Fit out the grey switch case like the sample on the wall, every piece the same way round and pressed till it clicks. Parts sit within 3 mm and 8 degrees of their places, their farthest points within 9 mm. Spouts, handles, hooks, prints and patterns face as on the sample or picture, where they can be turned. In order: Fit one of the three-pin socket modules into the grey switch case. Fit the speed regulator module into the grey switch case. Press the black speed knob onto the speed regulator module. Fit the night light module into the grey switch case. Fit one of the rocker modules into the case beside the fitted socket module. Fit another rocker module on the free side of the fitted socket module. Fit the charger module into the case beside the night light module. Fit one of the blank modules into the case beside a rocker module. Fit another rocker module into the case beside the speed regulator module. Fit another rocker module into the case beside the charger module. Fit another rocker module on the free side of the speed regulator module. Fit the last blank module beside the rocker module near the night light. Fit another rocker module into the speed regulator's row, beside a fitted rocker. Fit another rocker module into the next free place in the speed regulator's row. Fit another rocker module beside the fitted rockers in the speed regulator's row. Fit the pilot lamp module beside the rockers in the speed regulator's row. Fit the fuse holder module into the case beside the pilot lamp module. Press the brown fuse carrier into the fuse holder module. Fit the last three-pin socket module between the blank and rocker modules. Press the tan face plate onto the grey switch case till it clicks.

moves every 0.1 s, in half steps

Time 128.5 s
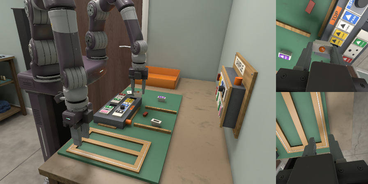C524 R456601375500600500467500406033e442478391 L502594465501600500401501517044e475477489

L454516533502532502500
L475510518500518500500
L491504509
hold
L498500502
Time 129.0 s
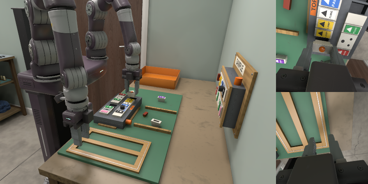C524 R456601375500600500467500406033e442478391 L495597469500600500406500533044e473477490

hold
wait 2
L500502500
L500508498
L500514500
L500518500
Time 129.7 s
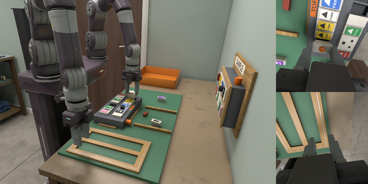C524 R456601375500600500467500406033e442478391 L496599469500600500406500533044e474479489

L498518502
L498518502
L498518502
L498518502
L498520502
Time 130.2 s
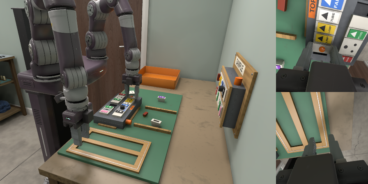C524 R456601375500600500467500406033e442478391 L496604469501600500406500533044e476482486

L500522502
L498524502500500502500
L498524502
L498520502
hold
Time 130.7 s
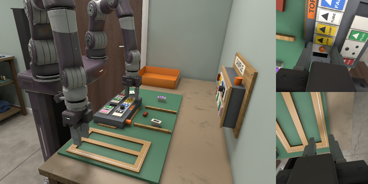C524 R455601375500600500467500406033e442478391 L496605469500600500406500533044e478484486

L498510502
L498500502
L498498502
hold
hold
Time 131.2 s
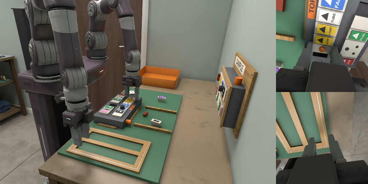C524 R456601375500600500467500406033e442478391 L496605469500600500406500533044e477483486

hold
L498498502500500500511
hold
hold
hold
L500496502
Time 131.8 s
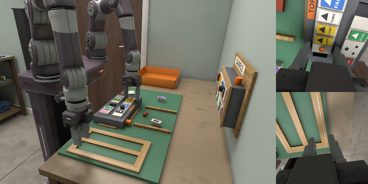C524 R456601375500600500467500406033e442478391 L496605469500600500406500533055e477483486

L500486502
L500474500
L506464491500502500500
L514460478
L529474458500504500500
